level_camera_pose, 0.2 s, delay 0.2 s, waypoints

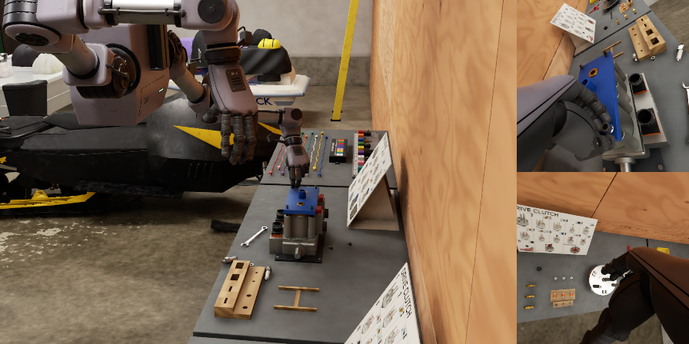R -67 301 1055, -36 89 29, 62 46 -64, 96, tips 15 -12 123, 26 105 124, 5 106 125, -16 106 122, -40 102 103. L 110 761 2017, -1 100 2, -20 -2 98, 15, tips 15 -32 124, 22 -64 125, 5 -60 126, -12 -42 56, -28 -40 50. Base. Camera 1753, -1 33 94, 100 2 0
R483575514464589529562546436096t500500500i500500500m500500500r500500500l500500500 L527690754499600502480498598015t500500500i500500500m500500500r500500500l500500500 B500500500

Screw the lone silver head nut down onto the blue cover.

R483575514464588530561546436096 L527690754500600500415499552017i500502500m500497500r500501505l501503506
